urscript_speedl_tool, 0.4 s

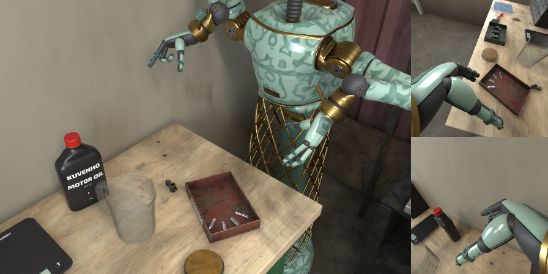R -114 495 957, -33 63 -70, -85 12 51, 60, tips 13 -10 103, 13 89 104, 5 37 64. L 194 604 758, -62 67 41, 16 -40 90, 81, tips 13 10 103, 18 -89 104, 3 -89 105. Camera 825, -1 61 79, 100 1 0

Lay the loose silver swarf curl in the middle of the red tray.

speedl(in_tool([-0.042, -0.035, 0.082, 0.00, 0.00, 0.00]), a=5) # right
rq_move(153) # right
set_thumb([0.001, 0.050, -0.031]) # right
set_index([0.000, -0.051, -0.031]) # right
set_middle([0.000, 0.000, 0.000]) # right
speedl(in_tool([0.000, 0.001, 0.000, 0.00, 0.00, 0.00]), a=5) # left
rq_move(0) # left
set_thumb([0.000, 0.000, 0.000]) # left
set_index([0.000, 0.000, 0.000]) # left
set_middle([0.000, 0.000, 0.000]) # left
